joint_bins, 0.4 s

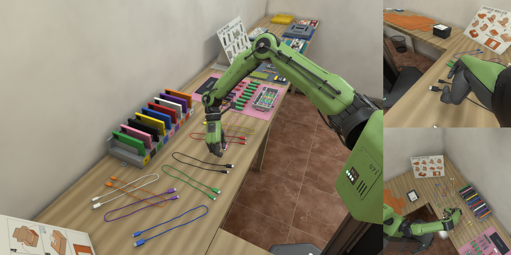R joints -54 125 89 55 80, 395 -349 71, -33 13 -94, 39 92 -1, 12, tips 17 27 106, 18 66 108, 6 43 74, -10 40 66. Torso joints 629. Base. Camera 540 365 789, -2 -78 -63, -100 5 -2

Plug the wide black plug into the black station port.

129 128 128 129 128 34 128 128 128 128 128 128 128 128 128 128 128 128 97 128 128 128
